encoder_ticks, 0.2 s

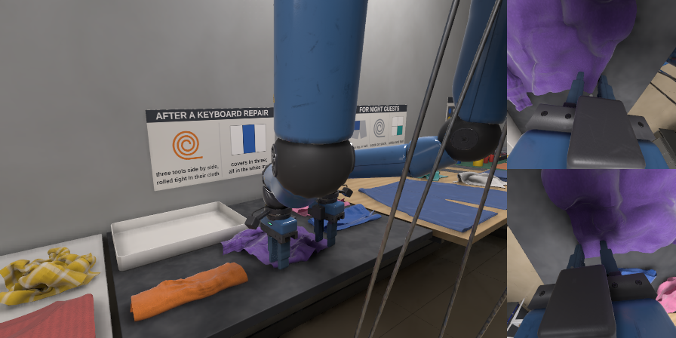R joints -14 -1 81 -1 -79 -85, 408 -136 16, 1 -1 -100, 99 16 1, 32. L joints -28 1 79 0 -79 -62, 392 49 17, 2 0 -100, -100 1 -2, 29. Torso joints 831. Base. Camera -125 424 388, 84 -50 -20, -52 -85 -4
1888,2034,2971,2042,1145,1082,32,1726,2060,2944,2045,1151,1343,29,831,0,0,2048

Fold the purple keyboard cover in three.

1888,2037,2959,2042,1156,1082,32,1726,2063,2931,2045,1162,1343,29,831,0,0,2048
